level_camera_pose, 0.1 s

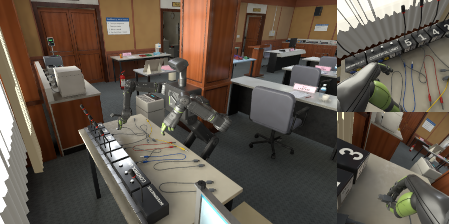R -413 790 1467, -19 98 4, -35 -11 93, 9, tips 15 35 124, 24 59 126, 7 58 125, -10 42 56, -22 42 51. L 10 564 1046, 7 87 48, 76 -36 54, 96, tips 15 12 123, 23 -106 124, 6 -106 125, -10 -40 66, -21 -39 60. Base. Camera 1642, 0 40 91, 100 0 0
R397698617481598504465489593009t500500500i500500500m500500500r500500500l500500500 L503641511507587548576464554096t500500500i500500500m500500500r500500500l500500500 B500500500

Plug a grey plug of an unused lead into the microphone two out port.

R395700614481598504464489593000t501516495i498491497m499491496 Li499500500
